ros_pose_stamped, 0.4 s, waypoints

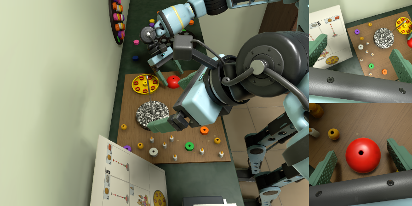R 491 -218 865, -48 48 -73, 70 71 0, 88. L 501 217 1211, 60 -34 -73, -49 -87 0, 110. Base. Camera 498 485 1535, 8 -64 -77, -100 -3 -8
right_pose: {position: {x: 0.4914, y: -0.2178, z: 0.8648}, orientation: {x: -0.355, y: -0.861, z: -0.138, w: 0.338}}
right_gripper: {position: 0.0880}
left_pose: {position: {x: 0.5008, y: 0.2174, z: 1.2111}, orientation: {x: 0.899, y: -0.237, z: 0.357, w: 0.095}}
left_gripper: {position: 0.1100}
base: {forward: 0.0000, left: 0.0000, turn_left: 0.000}

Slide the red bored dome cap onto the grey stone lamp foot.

right_pose: {position: {x: 0.4889, y: -0.2159, z: 0.8506}, orientation: {x: -0.355, y: -0.861, z: -0.139, w: 0.337}}
left_pose: {position: {x: 0.5006, y: 0.2175, z: 1.2113}, orientation: {x: 0.898, y: -0.237, z: 0.357, w: 0.095}}
base: {forward: -0.0001, left: -0.0002, turn_left: 0.000}
